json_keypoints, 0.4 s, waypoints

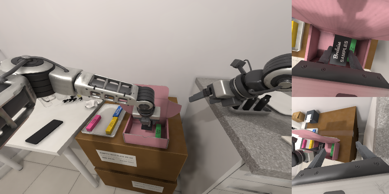R 465 -192 978, 56 35 -76, 27 -94 -23, 95. L 468 28 832, 37 -3 -93, -7 -100 0, 51. Base. Camera 128 8 1205, 83 7 -55, 9 -100 0
{"right": {"points": [398.5, -233.9, 1068.4, 449.7, -138.6, 990.9, 480.9, -246.2, 964.7]}, "left": {"points": [422.9, 31.5, 943.3, 465.2, -7.0, 832.0, 470.0, 63.9, 832.0]}, "base": [0.0, 0.0, 0.000]}

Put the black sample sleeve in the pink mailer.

{"right": {"points": [398.5, -233.9, 1068.3, 449.7, -138.7, 990.8, 480.9, -246.2, 964.5]}, "left": {"points": [425.9, 32.5, 884.2, 468.4, -5.0, 772.9, 473.0, 64.1, 772.9]}}
